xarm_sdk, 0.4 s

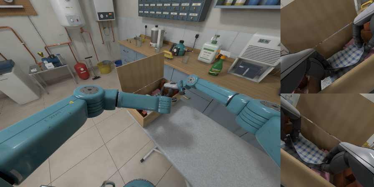R 640 -113 921, -5 24 -97, 70 70 14, 7, tips 15 37 124, 21 58 126, 4 58 125. L 535 -9 921, 24 -5 -97, -70 -70 -14, 0, tips 15 -40 124, 22 -54 125, 4 -55 125. Base. Head 6 43. Camera 141 8 1396, 73 7 -68, 10 -99 0
right.set_servo_cartesian([639.9, -113.1, 921.4, 171.6, -11.7, 136.7])
right.set_gripper_position(58)
right.move_thumb(15.0, 36.5, 124.0)
right.move_index(20.8, 58.2, 125.6)
right.move_middle(3.8, 58.0, 125.1)
left.set_servo_cartesian([534.8, -9.4, 921.1, -171.9, -11.9, -46.7])
left.set_gripper_position(0)
left.move_thumb(14.6, -40.4, 123.9)
left.move_index(21.7, -54.0, 125.3)
left.move_middle(3.8, -54.6, 124.9)
base.move(0.0, 0.0, 0.0)
head.move(5.8, 43.1)

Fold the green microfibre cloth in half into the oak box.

right.set_servo_cartesian([638.7, -114.8, 925.0, 174.8, -11.9, 136.0])
right.set_gripper_position(156)
right.move_thumb(15.0, 29.7, 124.7)
right.move_index(20.9, 63.7, 125.9)
right.move_middle(3.7, 63.7, 125.4)
left.set_servo_cartesian([533.7, -11.2, 924.2, -174.9, -11.9, -46.1])
left.set_gripper_position(131)
left.move_thumb(15.2, -30.5, 124.5)
left.move_index(21.1, -63.2, 125.8)
left.move_middle(3.7, -63.1, 125.9)
